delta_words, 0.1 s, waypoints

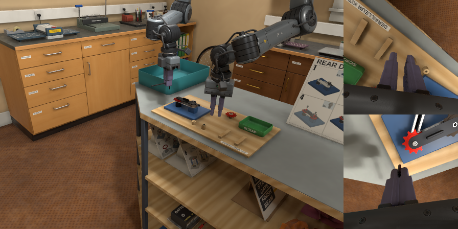R 1 417 1113, 0 100 0, 58 0 -82, 4. L 179 435 882, 0 100 -1, -96 0 27, 16. Base. Camera 1409, 2 46 89, 100 -4 0

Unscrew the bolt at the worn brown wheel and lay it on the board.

R right 39 down 5 near 6 cw 37 close 4 L right 15 up 6 near 27 cw 40 B500500500
